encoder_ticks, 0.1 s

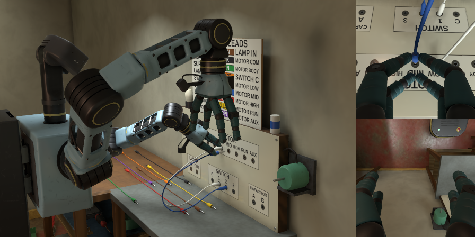R joints 18 136 4 93 -42 109 95, 320 -420 443, 0 0 -100, 0 100 0, 112, tips 19 -66 131, 19 66 131, -19 66 131, -19 -66 131. L joints 64 22 -54 97 24 -89 -37, 635 82 236, 76 0 -65, -1 100 0, 8, tips 18 11 131, 19 -13 131, -19 -8 129, -19 7 129. Torso joints 683. Base. Camera -236 -1310 691, 45 87 -20, 88 -47 -3
2253,3594,2093,3106,1567,3283,3131,112,19,-66,131,19,66,131,-19,66,131,-19,-66,131,2780,2294,1435,3156,2324,1036,1623,8,18,11,131,19,-13,131,-19,-8,129,-19,7,129,683,0,0,2048

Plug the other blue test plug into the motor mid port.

2253,3594,2093,3106,1567,3283,3131,112,19,-66,131,19,66,131,-19,66,131,-19,-66,131,2787,2288,1440,3131,2339,1048,1604,0,18,7,129,18,-6,129,-19,-7,128,-19,7,128,683,0,0,2048
